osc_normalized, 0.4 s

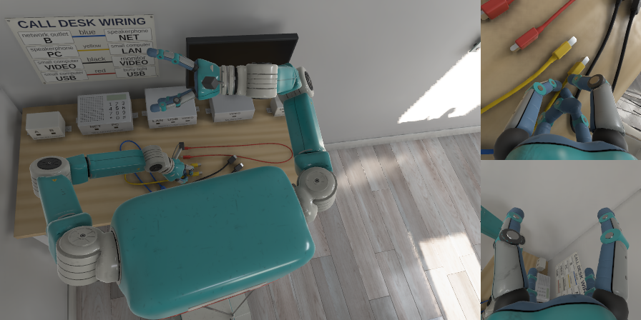R 305 52 630, 27 96 -7, 96 -27 -4, 126, tips 0 -73 123, 72 0 123, 0 72 123, -72 0 123. L 339 -13 13, -2 -48 -88, -2 -88 48, 0, tips 0 23 123, 7 0 123, 0 17 79, -8 0 123. Base. Camera -153 112 1196, 38 -26 -89, -31 -94 15

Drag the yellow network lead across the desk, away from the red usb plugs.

[0.000, 0.000, 0.000, 0.000, 0.000, 0.000, -1.00, 0.000, 0.000, 0.000, 0.000, 0.000, 0.000, 0.000, 0.000, 0.000, 0.000, 0.000, 0.000, -0.037, 0.074, 0.115, 0.008, 0.001, 0.013, 1.00, 0.000, 0.000, 0.000, 0.000, 0.000, 0.000, 0.000, 0.000, 0.000, 0.000, 0.000, 0.000, 0.000, 0.000, 0.000]
